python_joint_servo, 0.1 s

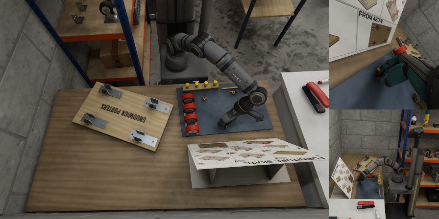R joints -27 44 19 66 -46 91 122, 507 215 22, 0 0 -100, 31 -95 0, 10, tips 12 25 105, 20 48 106, 6 48 105. Torso joints 410. Base. Camera 842 -33 890, -44 -4 -90, 1 100 -5
arm.servo_j([-0.464, 0.776, 0.330, 1.146, -0.811, 1.580, 2.125])
arm.gripper.move(0.010)
arm.move_thumb(0.012, 0.025, 0.105)
arm.move_index(0.020, 0.048, 0.106)
arm.move_middle(0.006, 0.048, 0.105)
torso.move(0.410)
base.move(0.000, 0.000, 0.000)

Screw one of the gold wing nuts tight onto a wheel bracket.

arm.servo_j([-0.463, 0.776, 0.330, 1.144, -0.811, 1.582, 2.122])
arm.gripper.move(0.000)
arm.move_thumb(0.014, 0.035, 0.102)
arm.move_index(0.019, 0.046, 0.104)
arm.move_middle(0.005, 0.044, 0.103)
